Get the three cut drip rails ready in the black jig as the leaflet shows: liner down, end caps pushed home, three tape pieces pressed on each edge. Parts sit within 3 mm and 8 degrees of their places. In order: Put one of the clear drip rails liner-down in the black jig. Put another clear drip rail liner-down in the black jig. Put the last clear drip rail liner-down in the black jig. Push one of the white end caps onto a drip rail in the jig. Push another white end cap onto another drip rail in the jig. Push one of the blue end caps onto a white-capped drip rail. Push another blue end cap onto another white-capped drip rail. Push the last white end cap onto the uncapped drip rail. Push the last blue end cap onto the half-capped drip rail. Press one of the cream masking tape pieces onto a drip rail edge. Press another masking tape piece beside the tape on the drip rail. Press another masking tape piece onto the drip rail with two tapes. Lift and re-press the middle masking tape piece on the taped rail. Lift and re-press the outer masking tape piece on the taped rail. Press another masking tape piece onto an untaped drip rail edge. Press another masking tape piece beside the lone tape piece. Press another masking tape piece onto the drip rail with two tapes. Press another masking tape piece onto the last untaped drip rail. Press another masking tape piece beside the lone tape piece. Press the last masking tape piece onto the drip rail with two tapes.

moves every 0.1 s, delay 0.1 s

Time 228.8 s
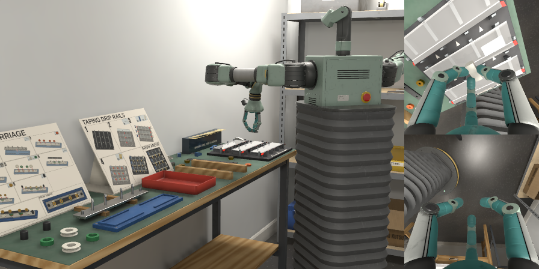C509 R690600929502600494586502551037t500473646i523514647m477513646e752518911 L564603913496599512548492587016t500519647i511492646m488491645e517532857

L520513570501498500500
L517516560
L513521545
L508525531
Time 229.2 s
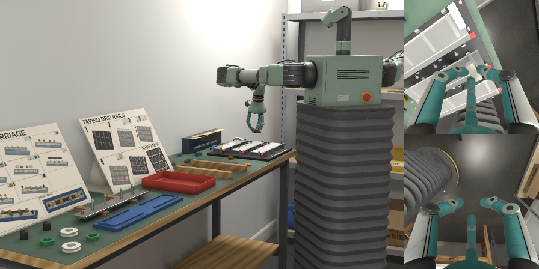C509 R690600929502600494586502551037t500473646i523514647m477513646e752518911 L570607936496599512546492588016t500519647i511492646m488491645e530535874

L504527517
L501525507
L500520501
L499514499
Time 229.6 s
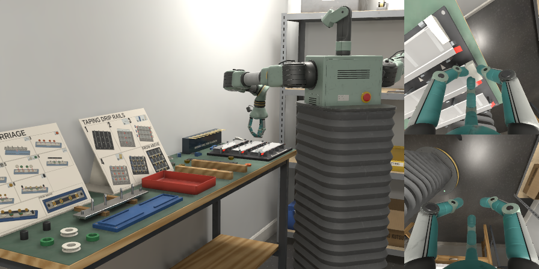C509 R690600929502600494586502551037t500473646i523514647m477513646e752518911 L573616945496599512546491588016t500519647i511492646m488491645e537541880

L500508499
hold
hold
hold
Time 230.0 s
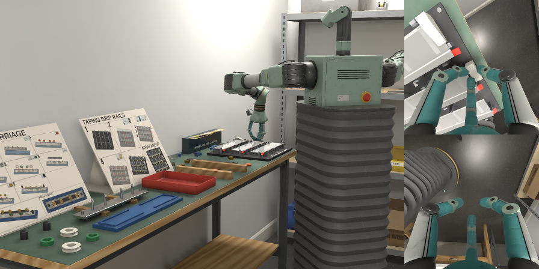C509 R690600929502600494586502551037t500473646i523514647m477513646e752518911 L573620945496599512546491588016t500519647i511492646m488491645e538544880

hold
L500499498
L500500497499500500500
L500501495499501500500
L499502494
L499502493499501500500
L498501493
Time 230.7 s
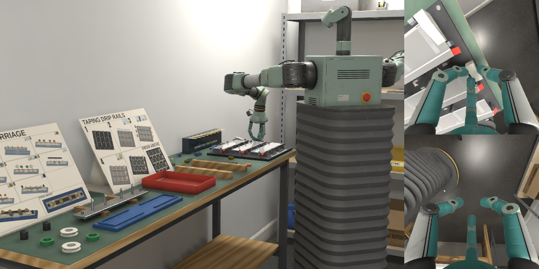C509 R690600929502600494586502551037t500473646i523514647m477513646e752518911 L573620944496599512547492588015t500519647i511492646m488492645e538544880

L497501492
L496500492
L495500492
L495500492
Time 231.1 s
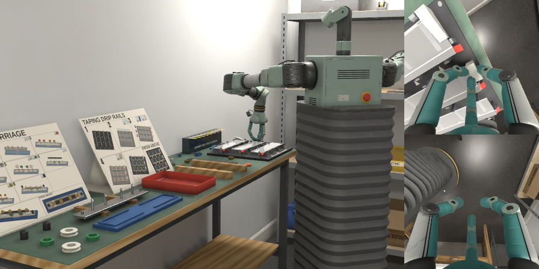C509 R690600929502600494586502551037t500473646i523514647m477513646e752518911 L572621942496599511547492588015t500520647i511493645m488492644e537544879

L496500492
L496500492
L496500492
L496500492
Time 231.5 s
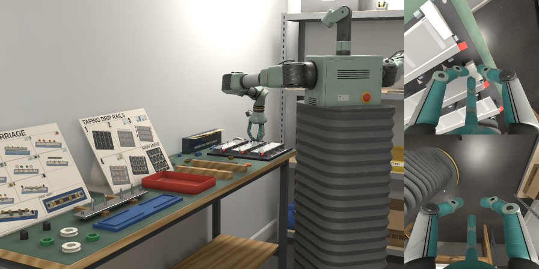C509 R690600929502600494586502551037t500473646i523514647m477513646e752518911 L571621940496599511547492588015t500520647i511493645m488492644e535544877

hold
hold
hold
L499500497m498503500
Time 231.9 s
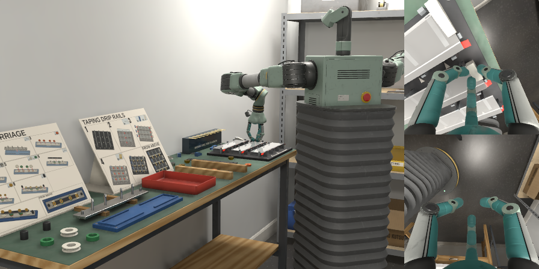C509 R690600929502600494586502551037t500473646i523514647m477513646e752518911 L570621939496599511547492588015t500520647i511493645m488492644e534543876

L498500496
L497500495
hold
hold
hold
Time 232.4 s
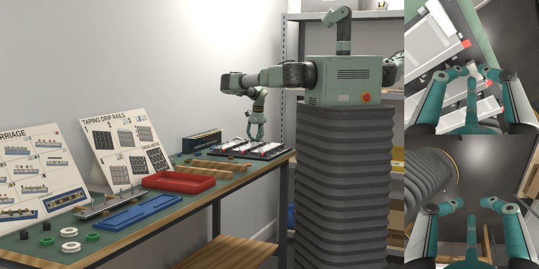C509 R690600929502600494586502551037t500473646i523514647m477513646e752518911 L570621939496599511547492588016t500521647i511493645m487493644e533543876

L499500497
L499499498499500500500t500492497i500504499m499501500
Lt500497499i500501500
Lt500501500i501500500m499500500
Lt500502500i502499500m498499500
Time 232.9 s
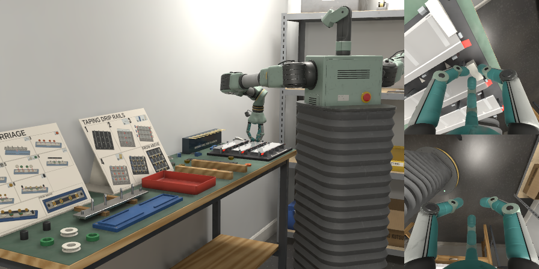C509 R690600929502600494586502551037t500473646i523514647m477513646e752518911 L570620939496599511547492588017t500522648i511493646m487493644e533543876

Lt500503500i504498500m497498500
Lt500503499i504498500m496498500
hold
Li504498501
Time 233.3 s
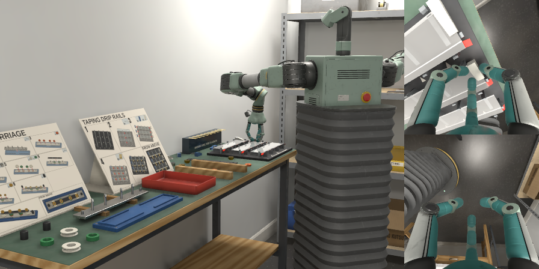C509 R690600929502600494586502551037t500473646i523514647m477513646e752518911 L570621938496599510547493588023t500526647i513492645m484492644e533543876

Lt500499500i504498501m498499501
L499496499t500499500i504498501m498499501
L499492499i504498501
L499484498i504498501m499499500
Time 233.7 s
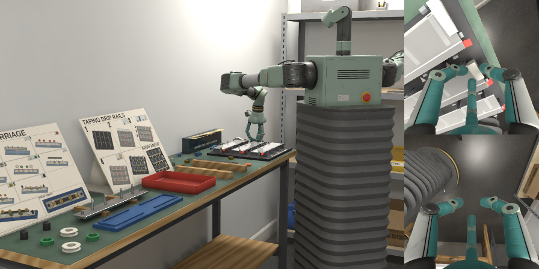C509 R690600929502600494586502551037t500473646i523514647m477513646e752518911 L570620938496599510547493588025t500525647i515491645m483491645e533543876

L499476496501499499500t500503500i507496501m497498501
L496470487501496499500t500502500m496497501
L491469475501492499500i505497501
L483473459501486500500m497497501
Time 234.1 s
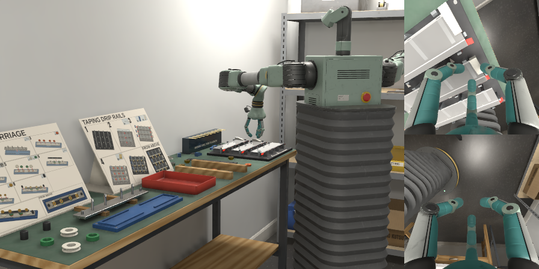C509 R690600929502600494586502551037t500473646i523514647m477513646e752518911 L569613937496599511545492589034t500527647i521488646m480489645e531540875

L476480444501481500500m498498501
L471487431502477499500
L468492423502474499500
L467495418502472499500m499500500
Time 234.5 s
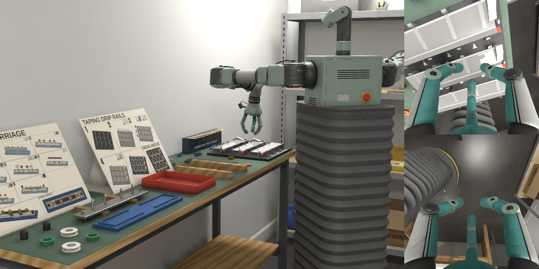C509 R690600929502600494586502551037t500473646i523514647m477513646e752518911 L562607919494599512526490596037t500527647i523487647m477487646e521536863

L466496417502472499500
L466496417502472499500
L467497417502472499500
L467497417502471499500
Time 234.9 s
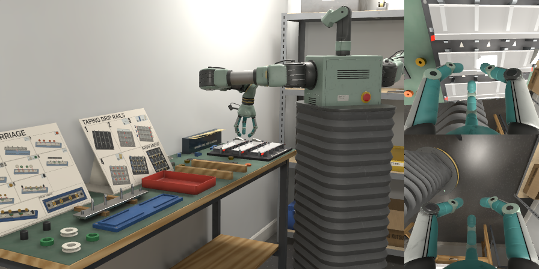C509 R690600929502600494586502551037t500473646i523514647m477513646e752518911 L550606893491599513495487599038t500527647i523487647m477487646e508536839

L467497418502471499500
L464496426503471498500
L460496438503472499500
L452497459503472499500
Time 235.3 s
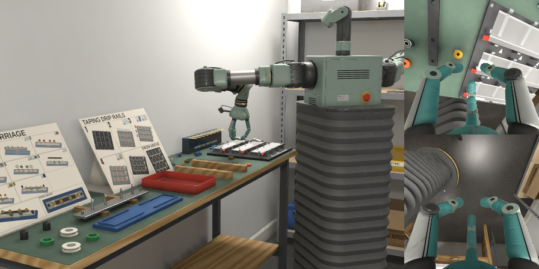C509 R690600929502600494586502551037t500473646i523514647m477513646e752518911 L538605868489599513464484592038t500527647i523487647m477487646e504535809

L445498480503472499500
L436499505504472499500
L429499523504472499500
L425498535505472499500
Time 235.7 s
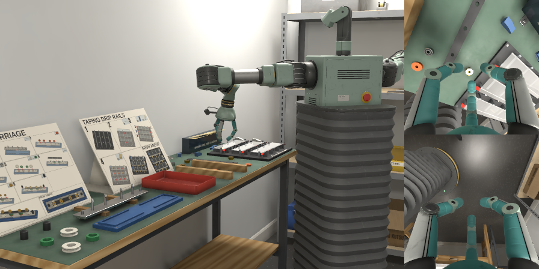C509 R690600929502600494586502551037t500473646i523514647m477513646e752518911 L520605862487598513437481575038t500527647i523487647m477487646e506532790

L424498539505472499500
L426500538505473499500
L429503533504475499500
L437510524504480500500
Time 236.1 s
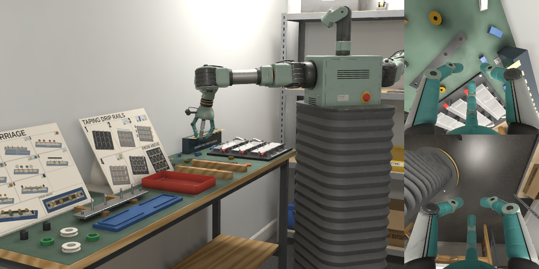C509 R690600929502600494586502551037t500473646i523514647m477513646e752518911 L496606875485598513417480551038t500527647i523487647m477487646e505533796

L445516514503485500500e497505527
L458522503502491501500e499504517
L468524495501495501500
L479521492
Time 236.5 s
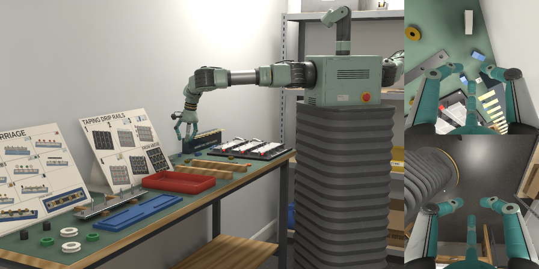C509 R690600929502600494586502551037t500473646i523514647m477513646e752518911 L478611880483598513409480536038t500527647i523487647m477487646e504535805

L487516492
L493508494
L498503497
hold
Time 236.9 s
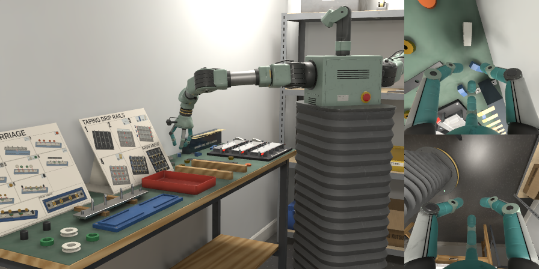C509 R690600929502600494586502551037t500473646i523514647m477513646e752518911 L473617878483598513409479535038t500527647i523487647m477487646e504536806

hold
hold
hold
L501498499
hold
L502497500
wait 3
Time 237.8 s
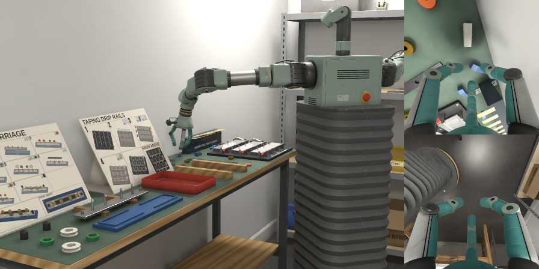C509 R690600929502600494586502551037t500473646i523514647m477513646e752518911 L473617878482598513409479535038t500527647i523487647m477487646e504536806

hold
L501503503
L500508507
L499515511
L499519514
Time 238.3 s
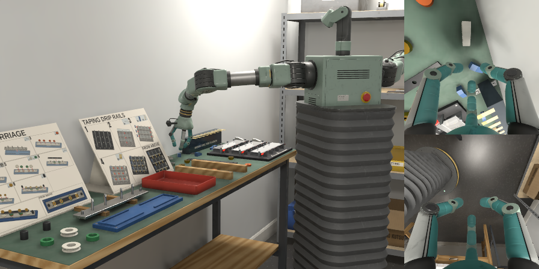C509 R690600929502600494586502551037t500473646i523514647m477513646e752518911 L473618879482598513409479535038t500527647i523487647m477487646e504536807

L499520511
L500520507
L501516502
L501511500
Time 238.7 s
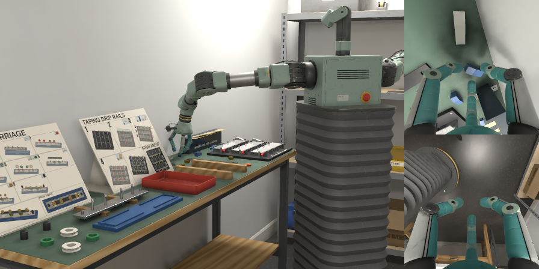C509 R690600929502600494586502551037t500473646i523514647m477513646e752518911 L472625883483598513409479535038t500527647i523487647m477487646e504539813

L501505499
hold
hold
Lt500495500i497502500m503502500
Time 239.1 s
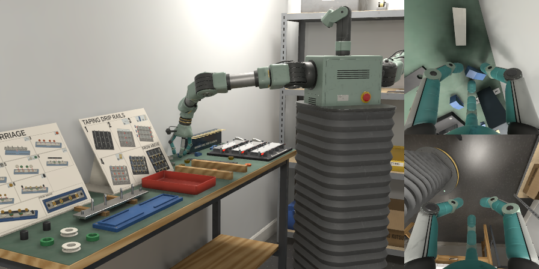C509 R690600929502600494586502551037t500473646i523514647m477513646e752518911 L472628883482598513409479535038t500527647i523487647m477487646e504540814

Lt500489500i491505500m510505500
Lt500496499i496503499m504502499
Lt500493497i491506496m509505496
Lt500493497i491506496m509505496
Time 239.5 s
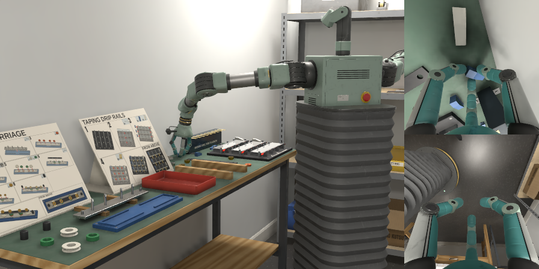C509 R690600929502600494586502551037t500473646i523514647m477513646e752518911 L472628883482598513409479535024t500520646i517490646m483490646e504540814

Lt500497501i498501501m502501501
Lt500503501i503498502m496498502
Lt500500499i500499500m500501500
Lt500498498i497502498m503502498
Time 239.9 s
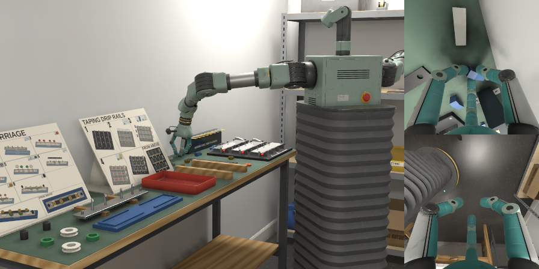C509 R690600929502600494586502551037t500473646i523514647m477513646e752518911 L472628883482598513409479535020t500519646i515492646m484491646e504540814

Lt500495499i494503498m506503498
Lt500497500i498501500m503501500
Lm502502500
Lt500497499i498501499m503503499
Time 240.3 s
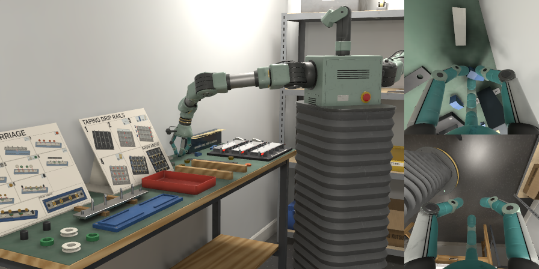C509 R690600929502600494586502551037t500473646i523514647m477513646e752518911 L472628883482598513409479535016t500517646i513493645m486491646e504540814

Li497502498
Lt500496499i496502498m504503498
L501497499
L501494499
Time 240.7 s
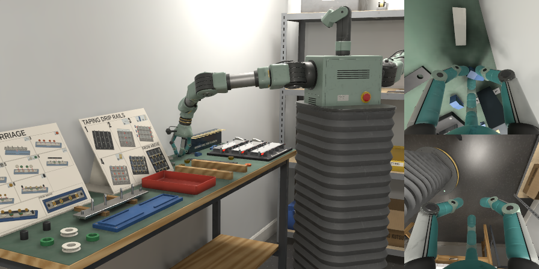C509 R690600929502600494586502551037t500473646i523514647m477513646e752518911 L472628883482598513409479535016t500517646i513493645m486492646e504540814

L502488497i497502499
L503480495
L508471493
L514461495
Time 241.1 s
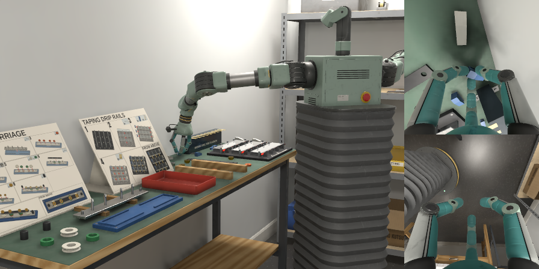C509 R690600929502600494586502551037t500473646i523514647m477513646e752518911 L473624882482598513409479535016t500517646i513493645m486491646e504539813

L525456497500504500500
L537455499499509500500
L551462499497518499500t500495498i496503498m504504498
L563471498496528499500i495503497m505505497
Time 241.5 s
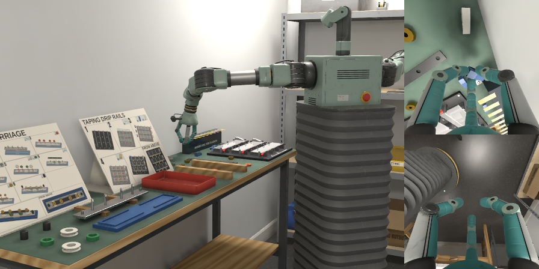C509 R690600929502600494586502551037t500473646i523514647m477513646e752518911 L481611881483598514411479540016t500517646i513493645m486491646e504535806

L572482495494538498500t500495497
L579492490494546498500m506505497
L583498487494552498500
L586501485495554497500
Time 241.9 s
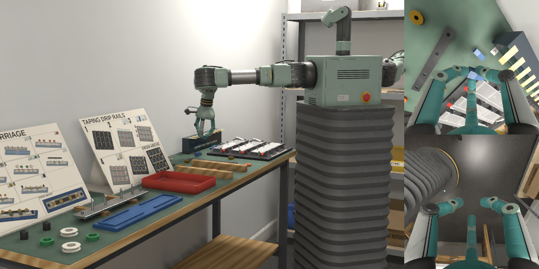C509 R690600929502600494586502551037t500473646i523514647m477513646e752518911 L504606879490599514435483574015t500516645i512493645m486492646e504534803

L582501486496555497500
L574501488497555497500e498500514
L555501495499555497500
L530501504500555496500
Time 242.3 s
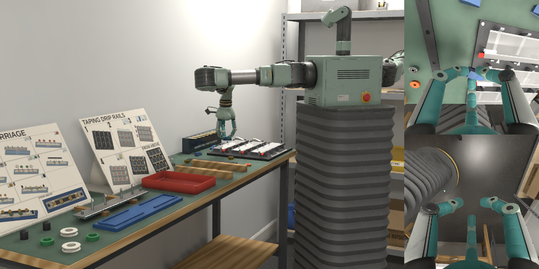C509 R690600929502600494586502551037t500473646i523514647m477513646e752518911 L529607875500599512489488599015t500516645i512493645m486492646e504534803

L501501514501554496500
L473500523503552496500
L454500528504549496500
L446503530505545496500
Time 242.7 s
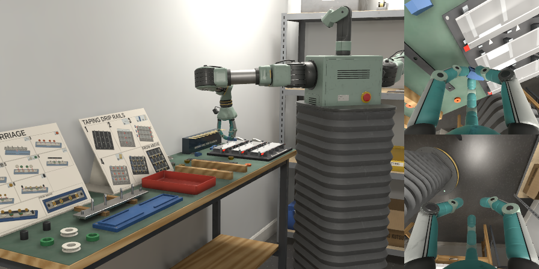C509 R690600929502600494586502551037t500473646i523514647m477513646e752518911 L530607880511599510546486588015t500516645i512493645m486492646e504534807

L448508528505540497500
L458515522504531498500
L471520515503522499500
L484524508502513500500
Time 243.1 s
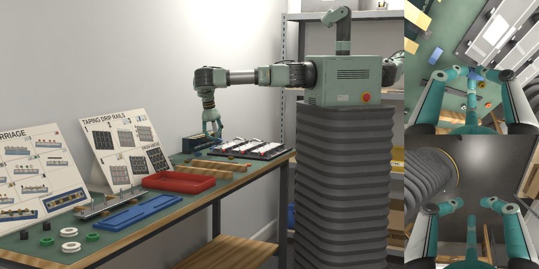C509 R690600929502600494586502551037t500473646i523514647m477513646e752518911 L514611889519598508577480561015t500516645i512493645m486492646e504535814

L493524503
L498520500e501503511
L500513499e501503507
L501506499e501501505
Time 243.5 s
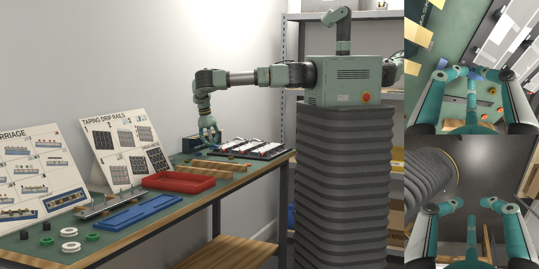C509 R690600929502600494586502551037t500473646i523514647m477513646e752518911 L511618890520598507582480554015t500516645i512493645m486492646e504537819

hold
hold
hold
hold
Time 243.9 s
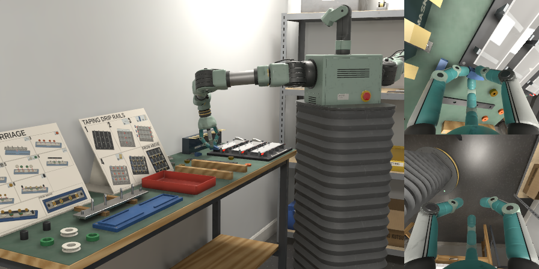C509 R690600929502600494586502551037t500473646i523514647m477513646e752518912 L511620890519598507582480554015t500516645i512493645m486492646e504537819

hold
L501498500
L502499501498501501500
L502500502497502501500i496503499m506505497
L503501504495503501500
L503501505496502501500
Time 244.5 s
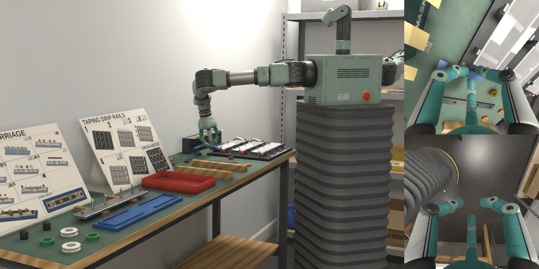C509 R690600929502600494586502551037t500473646i523514647m477513646e752518912 L511620890519598506582481554015t500516645i512493645m486492646e505537821

L504500505497502501500
L504499505
L504499504
L505499505
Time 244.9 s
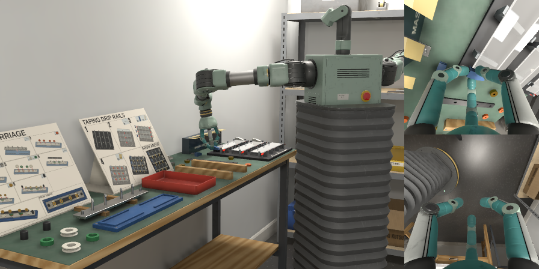C509 R690600929502600494586502551037t500473646i523514647m477513646e752518912 L512621892518598502584484552015t500516645i512493646m486492646e505538825

L504499505
L505499505
L504499506
L504499505
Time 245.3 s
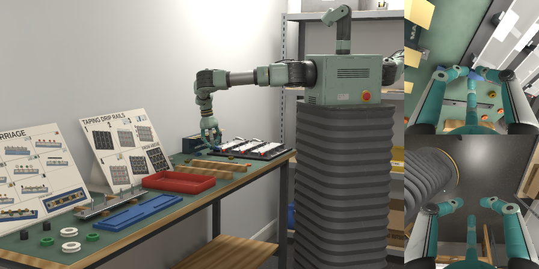C509 R690600929502600494586502551037t500473646i523514647m477513646e752518912 L513621894518598502584484552015t500516645i512493646m486492646e506538827

L504499505
L504499504
hold
hold
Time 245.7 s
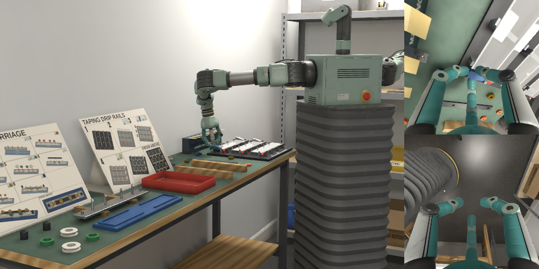C509 R690600929502600494586502551037t500473646i523514647m477513646e752518912 L514621896518598501584484552015t500516645i512493646m486492646e506538828

hold
hold
L501499500
L501498499t500497499i497502498m505504497
Lt500499499i499501499m502502499
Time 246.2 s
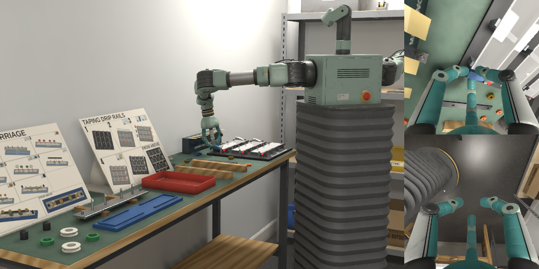C509 R690600929502600494586502551037t500473646i523514647m477513646e752518912 L514621896518598501584484552015t500516645i511493646m486492646e506538829

Lt500501500i501500500m499500500
Lt500502500i502499500m498499500
Lt500503500i503498500m497498500
Lt500504500i504498500m497498500
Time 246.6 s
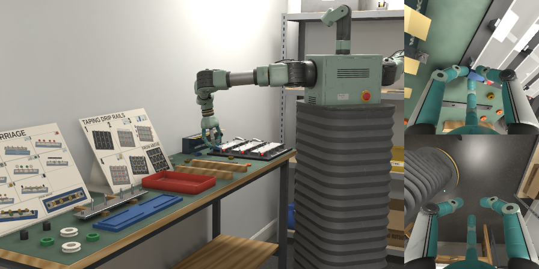C509 R690600929502600494586502551037t500473646i523514647m477513646e752518912 L514620896518598501584484552018t500518645i513492645m484490646e506538828

Lt500503500m497498500
Li505497500
Lt500502501i504498501m498499500
L500496499t500502501i504498501
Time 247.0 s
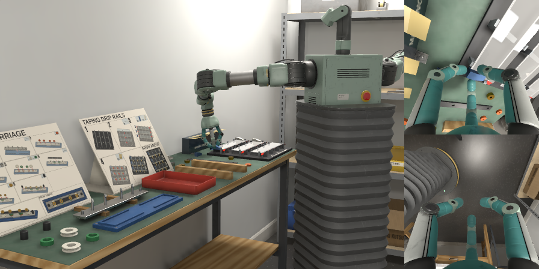C509 R690600929502600494586502551037t500473646i523514647m477513646e752518912 L514620896518598502584484552026t500521645i517490645m481489646e506538828

L501491499t500502501
L501483499500499500500t500502501
L501475498500497501500t500504500i504498500m496498500
L501470496499491501500t500504500
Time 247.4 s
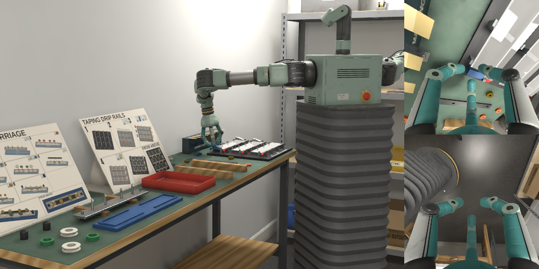C509 R690600929502600494586502551037t500473646i523514647m477513646e752518912 L514618896518598502583484553030t500523647i520488646m480488646e506537828

L500469493499483502500
L500473489498470502500
L499480485498459503500
L499487481497450504500
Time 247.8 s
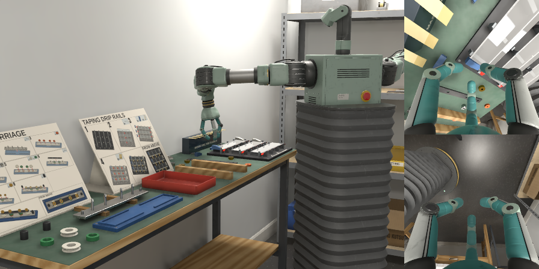C509 R690600929502600494586502551037t500473646i523514647m477513646e752518912 L514609894515599504571486570038t500527646i523486646m476486646e505534823

L498492480498445504500
L498494479498442503500
L498496478500440503500
L499496479501440502500
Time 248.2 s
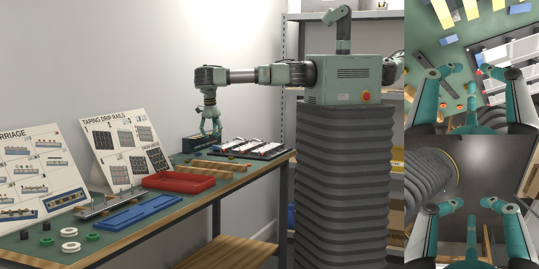C509 R690600929502600494586502551037t500473646i523514647m477513646e752518912 L512606888507599508519490598038t500527646i523486646m476486646e504533815

L499496478502439502500
L499496479504440501500
L498497479505441500500
L494500483506446500500
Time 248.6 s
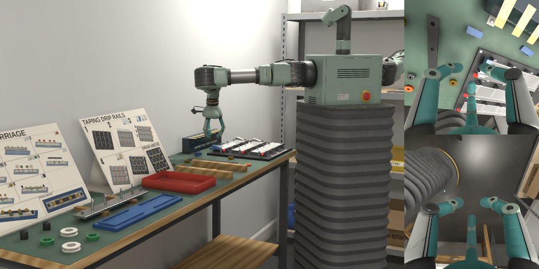C509 R690600929502600494586502551037t500473646i523514647m477513646e752518912 L511606881498599513455488588038t500527646i523486646m476486646e504533806

L490505488505453500500
L483512497504465500500
L477518504503476500500
L474522510502487500500
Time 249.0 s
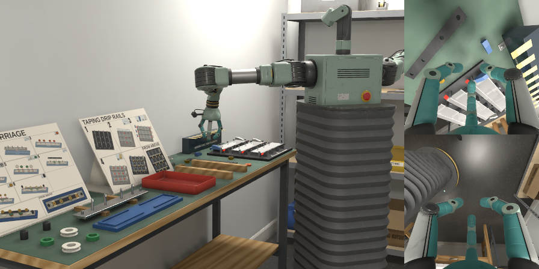C509 R690600929502600494586502551037t500473646i523514647m477513646e752518912 L507608878491598515418484555038t500527646i523486646m476486646e504533801

L474523512
L479519511e498503518
L484513507e499501516
L491506504e500501510
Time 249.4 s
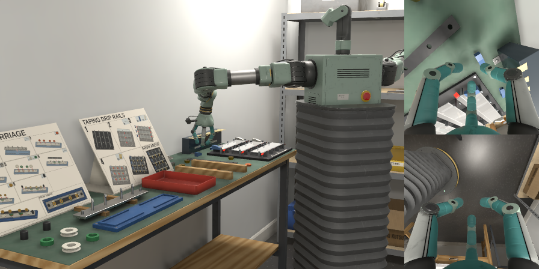C509 R690600929502600494586502551037t500473646i523514647m477513646e752518912 L499616882490598516414484548038t500527646i523486646m476486646e504535805

hold
hold
hold
hold
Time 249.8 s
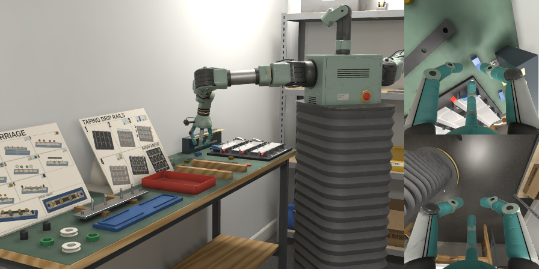C509 R690600929502600494586502551037t500473646i523514647m477513646e752518912 L497617883490598516414483548038t500527646i523486646m476486646e504535806

hold
L500503503
L498508507
L497514511
L496519513
